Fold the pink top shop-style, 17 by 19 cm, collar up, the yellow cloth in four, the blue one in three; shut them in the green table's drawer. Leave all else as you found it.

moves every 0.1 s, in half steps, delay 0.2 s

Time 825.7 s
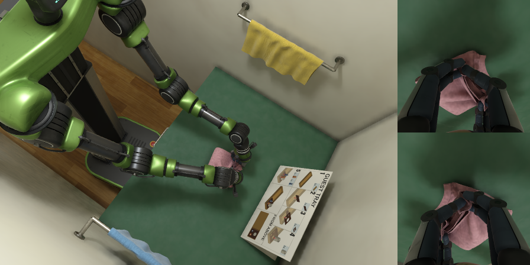C570 R561830302500600500402500479000t500495641i512507644m488507645e459764311 L574830330500600500552500415000t500505642i512493645m488492645e491767392

R498510496 L502510504
R498508496 L501508502
R500504496t500510495i500491496m500490496 L503504501t500490495i500510495m500511495
R502500495t500497501i500501500m500501500 L504500500t500502501i500500499m500500499
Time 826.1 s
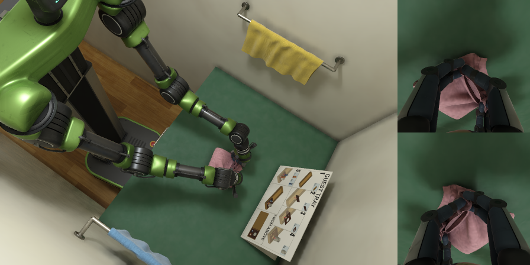C570 R561832301500600500402500479000t500495641i512507644m488507645e459763310 L574832330500600500552500415000t500505642i512493645m488492645e492767392

R502498495t500488504i500509502m500509502 L506500500t500512503i500492501m500492501
R504498494t500487504 L506498500t500512504i500491502m500492502
R504498494t500485504i500512502m500513502 L506498500t500516503i500487502m500488502
R504498494t500493501i500506501m500506501 L507498501t500507502i500493501m500494501
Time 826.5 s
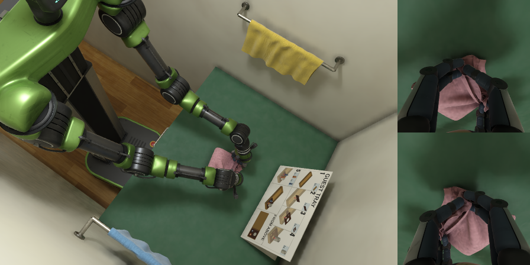C570 R562833300500600500402500479005t500489644i512511645m488511646e460762310 L575833330500600500552500415004t500510643i512490645m488489645e493766391

R504498494t500494500i500507500m500507500 L507498501t500507500i500493500m500493500
R504498494i500504500m500503500 L507498501t500503500
R504498494t500495500i500506500m500505500 L508498499t500505500i500495500m500494500
R504498494i500504500m500504500 L508498499
